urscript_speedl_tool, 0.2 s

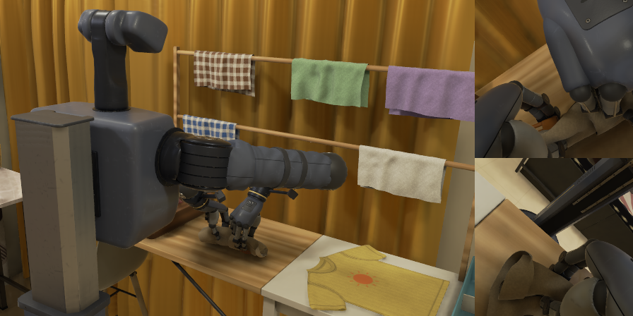R 48 633 1263, -7 99 11, -56 5 -83, 12, tips 16 36 123, 23 63 124, 7 64 125, -10 42 58, -22 41 53. L -32 633 1318, 13 99 -2, -56 6 -83, 12, tips 16 -36 123, 24 -62 125, 6 -64 125, -10 -43 56, -22 -42 51. Base. Camera 680, 1 28 96, 100 -4 0

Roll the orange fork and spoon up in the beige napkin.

speedl(in_tool([-0.002, -0.001, 0.000, 0.00, 0.00, 0.00]), a=5) # right
rq_move(255) # right
set_thumb([0.000, 0.000, 0.000]) # right
set_index([0.000, 0.000, 0.000]) # right
set_middle([0.000, 0.000, 0.000]) # right
set_ring([0.000, 0.000, 0.000]) # right
set_little([0.000, 0.000, 0.000]) # right
speedl(in_tool([0.000, 0.000, 0.000, 0.00, 0.00, 0.00]), a=5) # left
rq_move(254) # left
set_thumb([0.000, 0.000, 0.000]) # left
set_index([0.000, 0.000, 0.000]) # left
set_middle([0.000, 0.000, 0.000]) # left
set_ring([0.000, 0.000, 0.000]) # left
set_little([0.000, 0.000, 0.000]) # left
set_base([0.000, 0.000, 0.00])
